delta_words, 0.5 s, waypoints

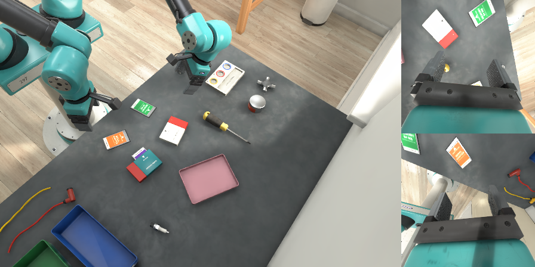R -274 705 433, 0 100 0, -4 0 -100, 76. L -1 740 606, -42 90 -13, -31 -1 95, 87. Camera 1708, 6 88 48, 100 -7 0

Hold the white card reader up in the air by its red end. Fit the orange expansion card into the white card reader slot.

R right 21 down 63 away 9 ccw 20 L left 7 down 36 near 36 tipnear 8 ccw 30 tipleft 11
